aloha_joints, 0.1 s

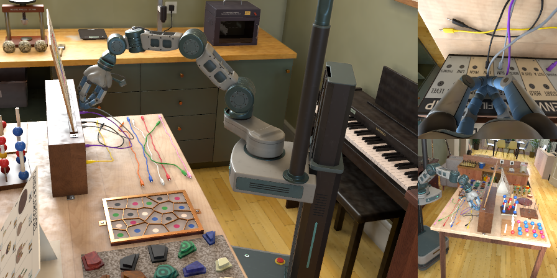R joints 43 -46 39 63 -20 50 -54, 765 -3 143, 42 24 -88, 18 92 34, 1, tips 0 -11 159, 12 0 160, 0 9 158, -10 0 159. Torso joints 553. Base. Camera 37 1670 925, 12 -88 -45, -98 -17 7
[0.754, -0.804, 0.682, 1.101, -0.343, 0.871, -0.941, 0.00, 0.000, -0.011, 0.159, 0.012, 0.000, 0.160, 0.000, 0.009, 0.158, -0.010, 0.000, 0.159, 0.553, 0.000, 0.000, 0.000]

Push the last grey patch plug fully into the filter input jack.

[0.747, -0.797, 0.687, 1.093, -0.345, 0.873, -0.940, 0.00, 0.000, 0.007, 0.149, -0.014, 0.000, 0.144, 0.000, -0.014, 0.145, 0.013, 0.000, 0.144, 0.553, 0.000, 0.000, 0.001]
